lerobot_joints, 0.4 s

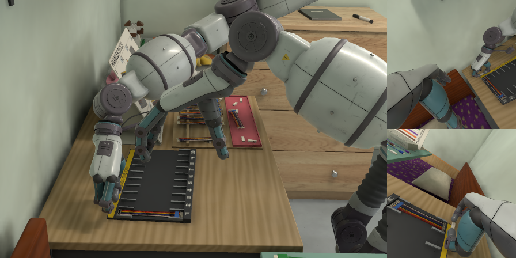R joints 79 -4 -94 36 114 -43 -60, 774 248 25, 0 6 -100, 13 99 6, 10, tips 24 36 133, 26 78 135, 9 54 82. L joints 22 55 -2 120 46 -80 26, 599 421 271, 0 0 -100, -100 0 0, 119, tips 21 14 152, 30 -130 154, 6 -130 154. Torso joints 543. Base. Camera 594 1237 697, -1 -91 -42, -100 0 3
{"right_j1.pos": 78.9, "right_j2.pos": -4.3, "right_j3.pos": -94.3, "right_j4.pos": 36.2, "right_j5.pos": 114.3, "right_j6.pos": -42.8, "right_j7.pos": -60.5, "right_grip.pos": 8, "right_thumb_x.pos": 24.4, "right_thumb_y.pos": 35.7, "right_thumb_z.pos": 133.1, "right_index_x.pos": 26.2, "right_index_y.pos": 78.0, "right_index_z.pos": 135.2, "right_middle_x.pos": 8.7, "right_middle_y.pos": 54.3, "right_middle_z.pos": 81.9, "left_j1.pos": 21.8, "left_j2.pos": 55.3, "left_j3.pos": -1.5, "left_j4.pos": 120.0, "left_j5.pos": 46.4, "left_j6.pos": -80.2, "left_j7.pos": 25.5, "left_grip.pos": 100, "left_thumb_x.pos": 21.4, "left_thumb_y.pos": 13.5, "left_thumb_z.pos": 151.9, "left_index_x.pos": 29.9, "left_index_y.pos": -129.6, "left_index_z.pos": 153.6, "left_middle_x.pos": 5.8, "left_middle_y.pos": -130.1, "left_middle_z.pos": 154.5, "t1.pos": 542.8, "forward.pos": 0.0, "left.pos": 0.0, "turn_left.pos": 0.0}

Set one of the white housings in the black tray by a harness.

{"right_j1.pos": 77.0, "right_j2.pos": -7.2, "right_j3.pos": -91.8, "right_j4.pos": 29.5, "right_j5.pos": 115.3, "right_j6.pos": -45.2, "right_j7.pos": -66.9, "right_grip.pos": 0, "right_thumb_x.pos": 24.5, "right_thumb_y.pos": 38.1, "right_thumb_z.pos": 132.3, "right_index_x.pos": 27.1, "right_index_y.pos": 75.0, "right_index_z.pos": 134.1, "right_middle_x.pos": 8.7, "right_middle_y.pos": 54.3, "right_middle_z.pos": 81.8, "left_j1.pos": 21.9, "left_j2.pos": 55.3, "left_j3.pos": -1.6, "left_j4.pos": 120.1, "left_j5.pos": 46.4, "left_j6.pos": -80.3, "left_j7.pos": 25.6, "left_grip.pos": 100, "left_thumb_x.pos": 21.4, "left_thumb_y.pos": 13.5, "left_thumb_z.pos": 151.9, "left_index_x.pos": 29.9, "left_index_y.pos": -129.6, "left_index_z.pos": 153.6, "left_middle_x.pos": 5.8, "left_middle_y.pos": -130.1, "left_middle_z.pos": 154.5, "t1.pos": 542.8, "forward.pos": 0.0, "left.pos": -0.1, "turn_left.pos": 0.0}
